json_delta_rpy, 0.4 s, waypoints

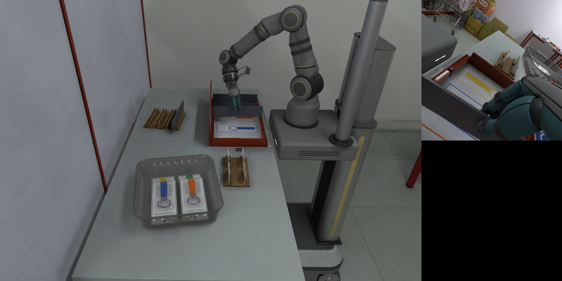R 328 -26 75, -20 7 -98, 7 100 6, 0, tips 13 33 105, 21 44 106, 5 46 106. Base. Camera 433 1209 731, 1 -83 -55, -100 -1 0

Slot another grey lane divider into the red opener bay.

{"arm": {"position": {"x": 2.0, "y": 0.0, "z": -16.0}, "rotation": {"roll": 0.2, "pitch": -0.1, "yaw": -2.1}, "grip": 0.01, "thumb": {"thumb_x": 1.9, "thumb_y": 10.2, "thumb_z": -3.2}, "index": {"index_x": -2.1, "index_y": -4.9, "index_z": -1.8}, "middle": {"middle_x": -0.2, "middle_y": -4.2, "middle_z": -2.0}}, "base": {"forward": 0.3, "left": 0.1, "turn_left": 0.0}}
